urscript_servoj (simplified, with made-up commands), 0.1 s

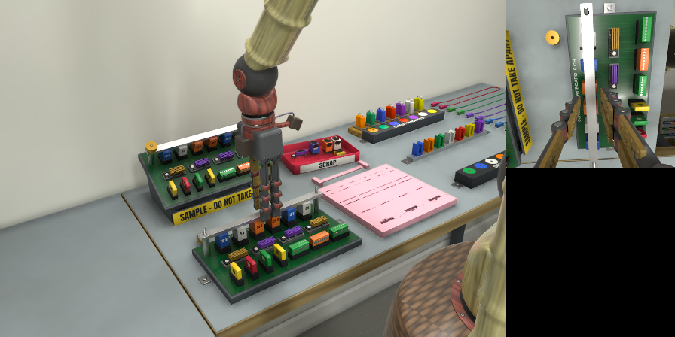R joints -10 8 37 98 0 36 -78, 524 90 88, -1 0 -100, -100 4 1, 35. Torso joints 258. Base. Camera -160 514 589, 77 -45 -46, -53 -84 -6
servoj([-0.1780, 0.1472, 0.6497, 1.7135, -0.0007, 0.6368, -1.3572])
rq_move(188)
set_torso([0.258])
set_base([0.000, 0.000, 0.0000])

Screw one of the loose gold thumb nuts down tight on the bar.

servoj([-0.1489, 0.1291, 0.6294, 1.7114, -0.0014, 0.6701, -1.2638])
set_base([0.000, 0.000, -0.0001])
